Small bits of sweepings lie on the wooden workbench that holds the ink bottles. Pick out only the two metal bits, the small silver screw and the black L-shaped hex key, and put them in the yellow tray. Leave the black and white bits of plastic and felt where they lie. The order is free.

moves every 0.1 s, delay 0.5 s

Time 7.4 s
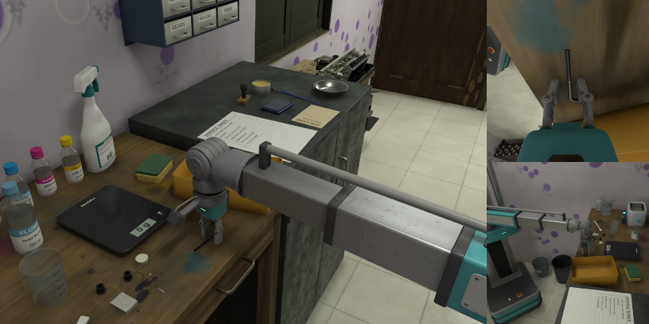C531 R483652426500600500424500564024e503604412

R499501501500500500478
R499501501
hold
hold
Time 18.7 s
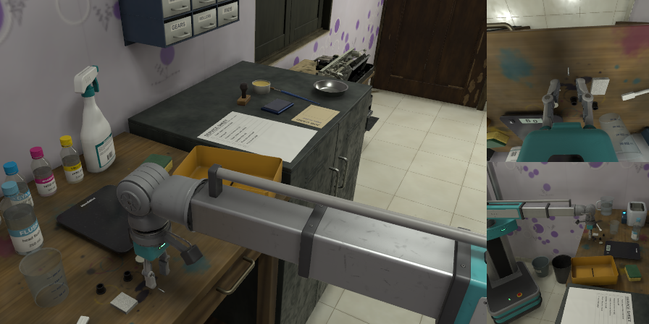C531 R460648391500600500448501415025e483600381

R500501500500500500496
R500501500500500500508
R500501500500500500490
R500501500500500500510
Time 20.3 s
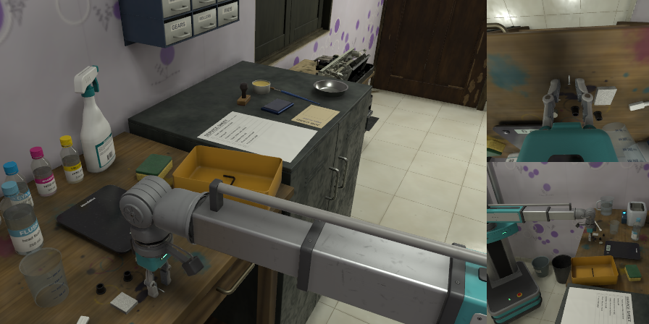C531 R460652391500600500448500415021e483604381

hold
hold
hold
hold
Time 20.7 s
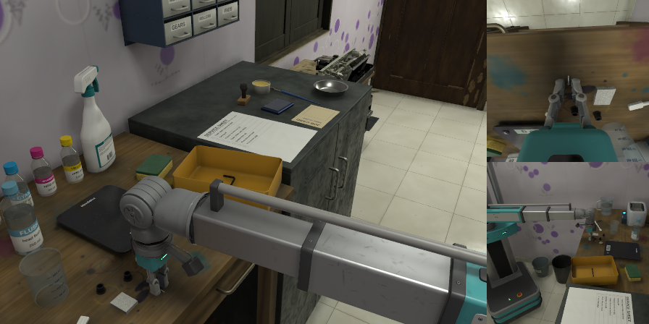C531 R460652391500600500448500415004e483604381

R499499500
R499493500e500492500
R500484500e500484500
R501476500e500479500
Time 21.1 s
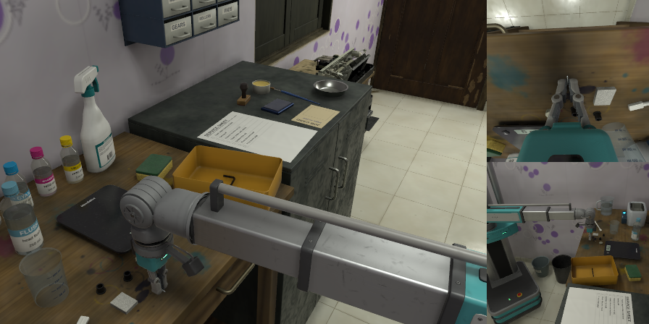C531 R460652391500600500448500415003e483604381

R500472500e500477500
R500471500e499478500
R500471500e500478500
R500471500e500478500
R500473500e500478500
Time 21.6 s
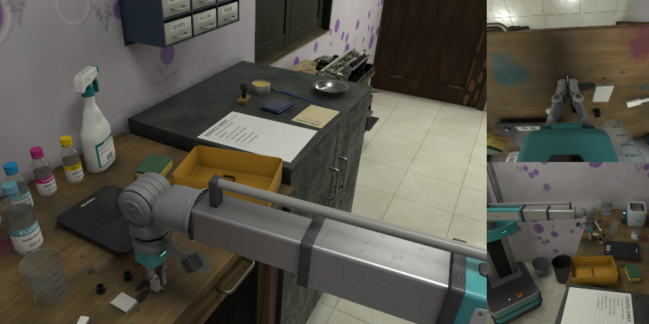C531 R460648391500600500448500415003e484598381

R500478500e500479500
R500487500
R500497500
hold
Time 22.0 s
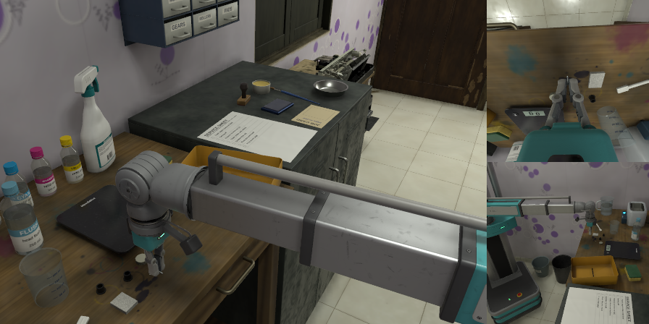C531 R460638391500600500448500415003e483588381

hold
hold
R502500512500499500500
R505500526500498500500
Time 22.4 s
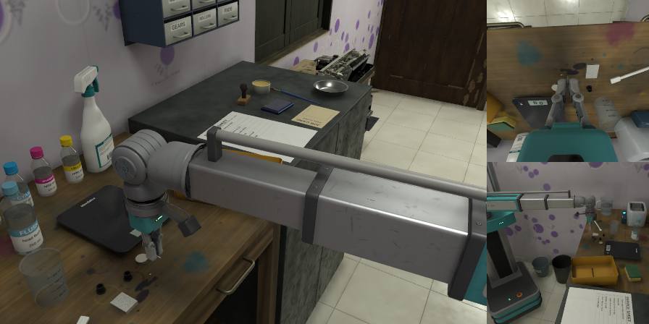C531 R460631391500600500448500415003e483582381

R507500538500498500500
R508500544500497500500
R509500548500497500500
R510500549500497500500
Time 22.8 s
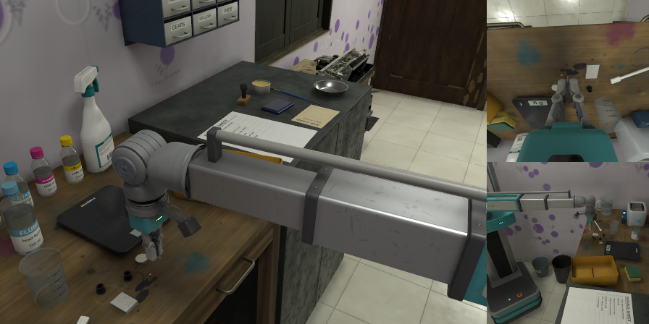C531 R460631393500600500448500414003e484582383

R509500548501497500500
R509500548501497500500
R509500548500497500500
R509500549500497500500
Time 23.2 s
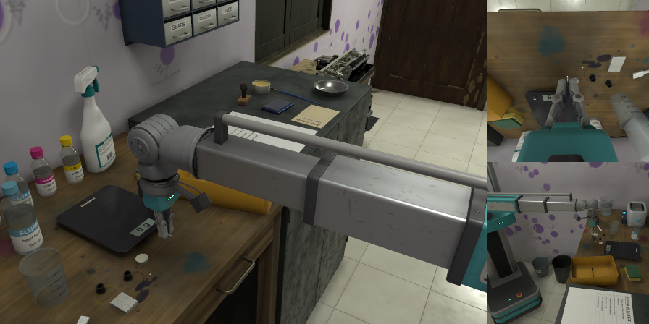C531 R464631411500600500452500412003e486582399

R509500548501496500500
R509500548501496500500
R510500548500497500500
R509500548500497500500
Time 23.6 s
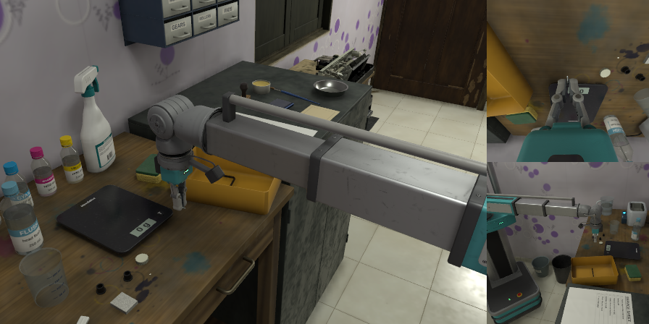C531 R468631433500600500456500410003e489582418

R509500548500497499500
R509500547501497499500
R508500540501498500500
R506499530500498500500
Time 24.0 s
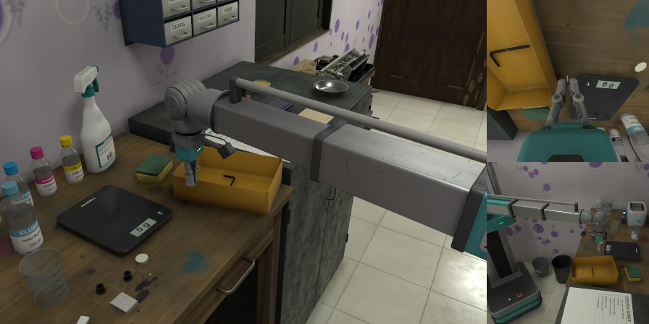C531 R472631454500600500461500408003e492582438

R503499516
R500500505
hold
R500500499
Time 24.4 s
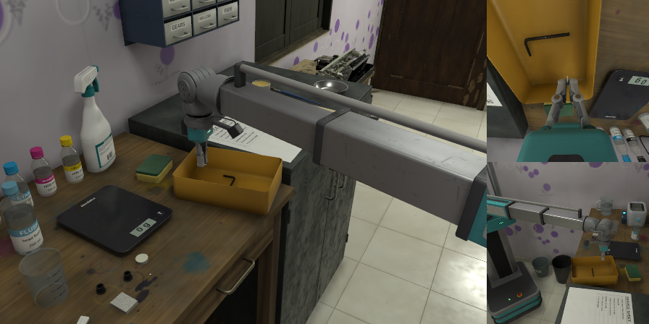C531 R476631474500600500465500406003e494582456

hold
hold
hold
hold
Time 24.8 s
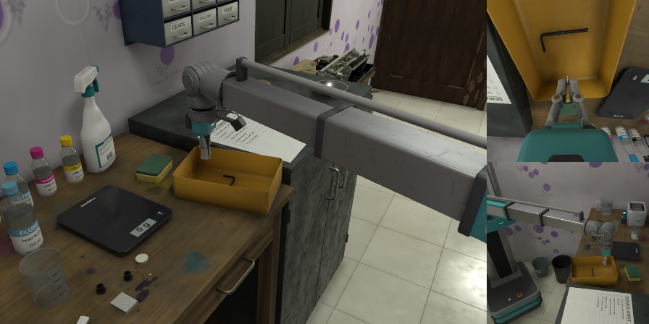C531 R477631478500600500466500406003e495582460

hold
R500502499
R500508499e501508499
R500516500e501516500
R500523500e501521500
R500528500e501522500
R500528500e501522500
R500528500e501522500
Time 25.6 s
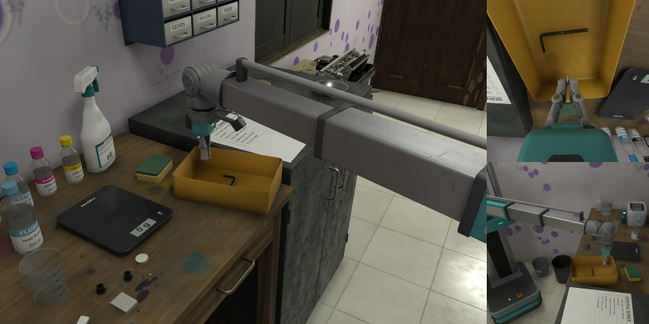C531 R477632478500600500466500406003e495584460

R500527500e501522500
R500522500e501522499
R500514500e501514500
hold
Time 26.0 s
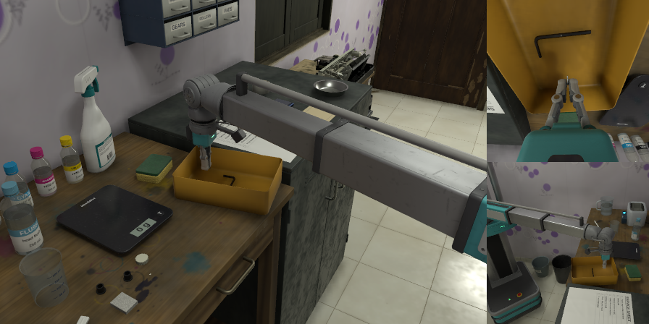C531 R477641478500600500466500406003e495593460

hold
hold
hold
R500499500500500500540
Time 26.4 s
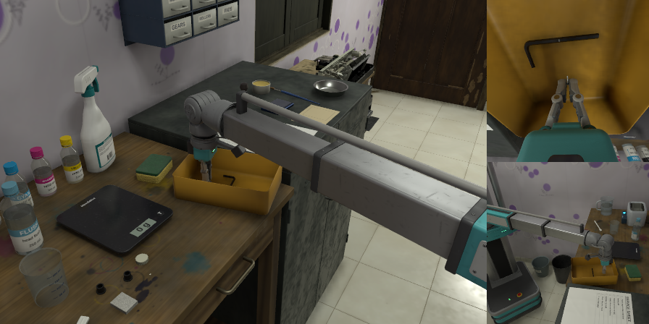C531 R477651478500600500466500406003e495602460

R500499500500500500540
R500500500500500500540
R500500500500500500540
R500500500500500500540
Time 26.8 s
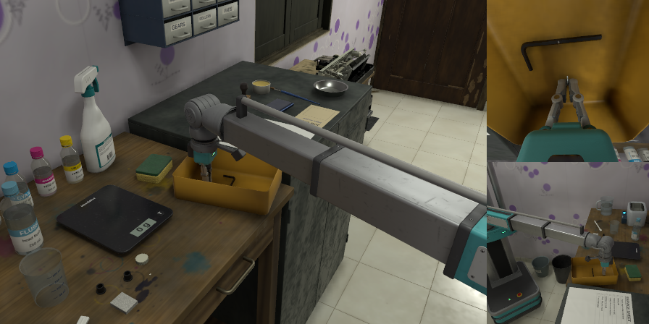C531 R477651478500600500466500406003e495602460

R500499500500500500540
R500499500500500500537
hold
hold
